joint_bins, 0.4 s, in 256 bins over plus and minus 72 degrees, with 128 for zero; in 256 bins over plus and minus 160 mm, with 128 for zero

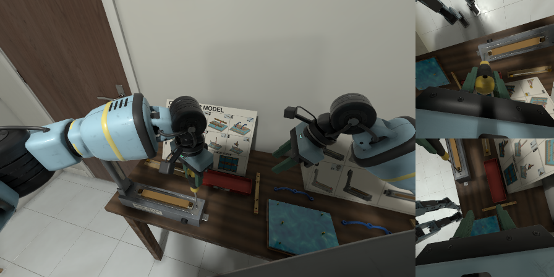R joints 42 59 -18 125 -95 92 -15, 391 -275 270, 22 41 -89, 89 -46 0, 50. L joints 96 9 -86 94 -93 93 -149, 400 -28 239, -1 -1 -100, 81 59 -1, 33. Torso joints 509. Base. Head -10 41. Camera 108 -15 642, 74 -14 -66, -18 -98 0

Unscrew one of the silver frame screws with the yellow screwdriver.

128 128 128 128 128 128 128 117 128 128 128 128 127 128 128 0 128 128 128 128 128 128
